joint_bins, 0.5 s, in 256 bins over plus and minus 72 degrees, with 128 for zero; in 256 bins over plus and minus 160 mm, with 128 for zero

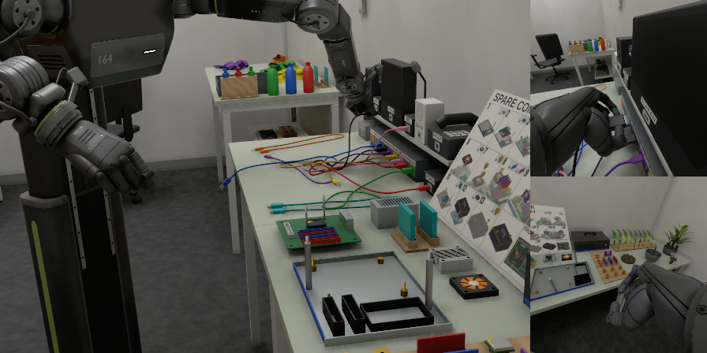R joints -16 50 20 127 66 -66 33, 423 -300 262, 4 50 -87, 100 -9 0, 8, tips 15 25 91, 15 55 92, 5 36 62, -8 34 56, -18 33 50. L joints 85 28 133 79 5 -6 -53, 298 747 140, 40 45 -80, 74 -67 0, 6, tips 11 -27 90, 15 -55 93, 6 -38 52, -9 -36 47, -18 -35 43. Torso joints 824. Base. Camera 1022 -858 519, -54 78 -30, 83 56 -6

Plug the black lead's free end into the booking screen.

129 129 129 129 129 127 129 26 128 128 128 128 128 128 128 128 128 128 128 128 128 128 128 143 101 130 169 124 100 116 0 128 128 128 128 128 128 128 128 128 128 128 128 128 128 128 125 128 128 128
